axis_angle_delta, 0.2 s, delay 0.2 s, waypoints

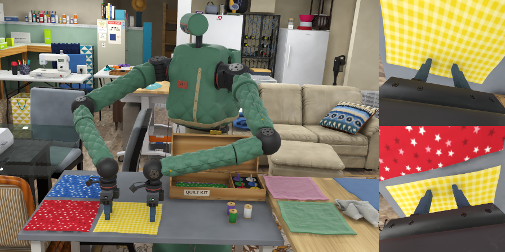R 875 -20 13, 0 0 -100, -89 -45 0, 50. L 798 152 14, 0 0 -100, -89 -45 0, 50. Base. Camera 2055 880 836, -87 -40 -28, -43 90 5

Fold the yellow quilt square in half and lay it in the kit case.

right position: 0.0 0.0 -0.4
left position: -0.1 0.0 -0.4; rotation: -0.88 -0.47 0.00 0.4
base: 0.0 0.0 0.0
